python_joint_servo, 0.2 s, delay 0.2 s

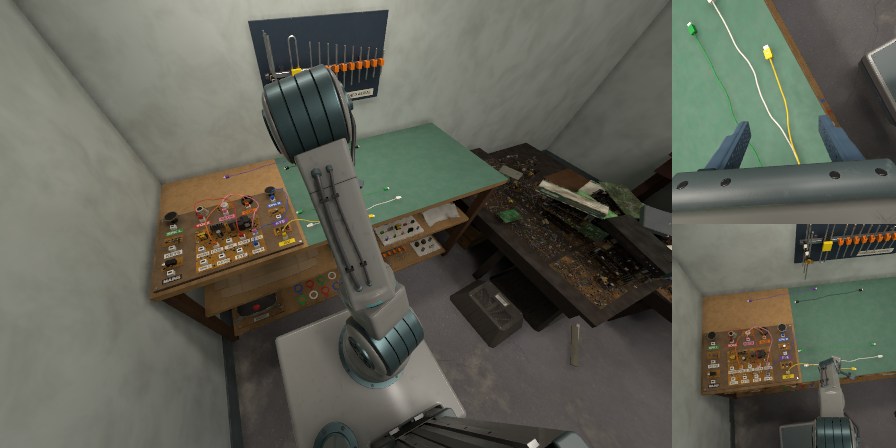R joints -18 29 -27 120 -19 24 -53, 516 -118 134, 14 -37 -92, -88 39 -28, 75. Torso joints 520. Base. Camera -6 122 745, 58 -23 -78, -37 -93 0
arm.servo_j([-0.314, 0.512, -0.479, 2.097, -0.324, 0.423, -0.917])
arm.gripper.move(0.075)
torso.move(0.520)
base.move(0.000, 0.000, 0.000)

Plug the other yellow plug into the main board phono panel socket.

arm.servo_j([-0.418, 0.651, -0.626, 2.039, -0.496, 0.477, -0.942])
